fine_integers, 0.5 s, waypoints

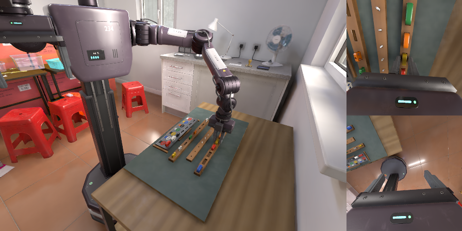R 373 -239 422, 0 0 -100, 0 -100 0, 110. L 537 344 43, 0 0 -100, 97 26 0, 21. Base. Camera 841 -242 536, -64 58 -50, 66 75 3
37325,-23916,42188,-31413,0,34,11000,53711,34384,4328,-19102,-24940,-10,2089,0,0,0

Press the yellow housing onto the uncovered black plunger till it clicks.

37333,-23911,42188,-31412,0,44,11000,53729,34376,4351,-19103,-24938,-19,0,13,-4,-2
